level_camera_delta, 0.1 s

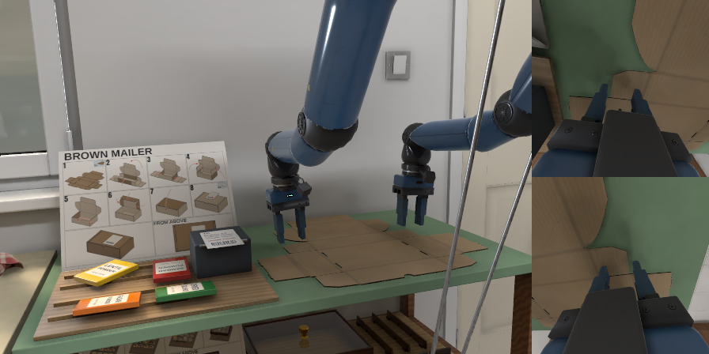R 374 337 1176, -7 100 -2, 96 8 27, 44. L 50 338 1083, 7 100 2, 96 -8 28, 44. Base. Camera 376, -1 17 99, 100 4 0

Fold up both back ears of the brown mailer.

R499523499500500500500 L501521500500500500500 B500500500
